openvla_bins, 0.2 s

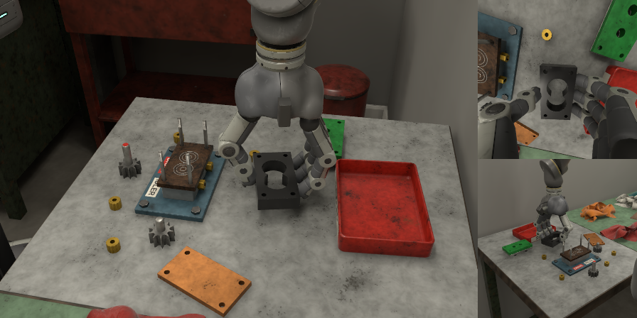R 53 18 736, 1 79 61, 100 -4 3, 52, tips 0 -39 175, 30 36 178, 0 36 178, -30 36 178. Base. Camera 512, -3 -80 -60

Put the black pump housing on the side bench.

130 140 136 128 128 128 62 128 128 128 128 128 128 128 128 128 128 128 128 128 128 128
